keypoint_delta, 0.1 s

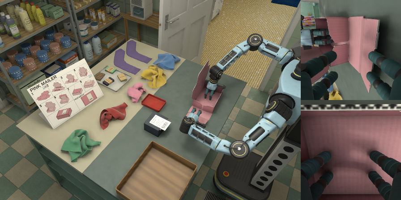R 448 1216 1202, 0 100 0, -50 0 -87, 57, tips 18 -37 131, 19 36 131, -19 37 131, -19 -38 131. L 306 1163 955, 43 50 75, -25 87 -43, 47, tips 19 34 130, 19 -29 130, -19 -29 130, -19 34 131. Base. Camera 1233, 1 73 69, 100 -1 0

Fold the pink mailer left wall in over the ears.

R500510501503500505497500494t499499500i500505501m500503501r500501500 L501492506506488508501493500t500499500i500498500m500498500r500497500 B500500500
